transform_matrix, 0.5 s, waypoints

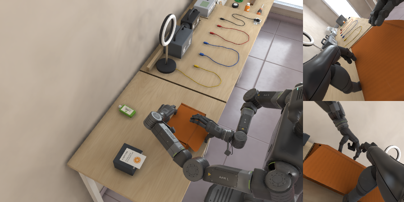R 425 -37 73, 78 8 -62, 62 -5 78, 96, tips 16 -37 106, 21 130 107, 4 130 108, -13 131 105, -30 123 86. L 588 -37 95, 4 -31 -95, 16 94 -30, 59, tips 15 -10 124, 24 -84 126, 6 -84 125, -10 -40 66, -21 -39 59. Base. Camera 252 777 1347, 30 -55 -78, -88 -47 -1
right matrix: -0.033 0.621 0.783 0.425 0.996 -0.046 0.079 -0.037 0.085 0.783 -0.617 0.073; gripper: 0.096; thumb: 0.016 -0.037 0.106; index: 0.021 0.130 0.107; middle: 0.004 0.130 0.108; ring: -0.013 0.131 0.105; little: -0.030 0.123 0.086
left matrix: -0.986 0.162 0.041 0.588 0.142 0.941 -0.307 -0.037 -0.088 -0.297 -0.951 0.095; gripper: 0.059; thumb: 0.015 -0.010 0.124; index: 0.024 -0.084 0.126; middle: 0.006 -0.084 0.125; ring: -0.010 -0.040 0.066; little: -0.021 -0.039 0.059
base: 0.000 0.000 0.000

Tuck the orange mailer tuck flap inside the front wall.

right matrix: -0.031 0.615 0.788 0.452 0.996 -0.050 0.079 -0.039 0.088 0.787 -0.611 0.088; thumb: 0.014 -0.036 0.106; index: 0.021 0.129 0.108; little: -0.030 0.125 0.084
left matrix: -0.987 0.152 0.043 0.587 0.133 0.945 -0.298 -0.037 -0.086 -0.288 -0.954 0.093; gripper: 0.058; index: 0.025 -0.081 0.126; ring: -0.010 -0.040 0.065
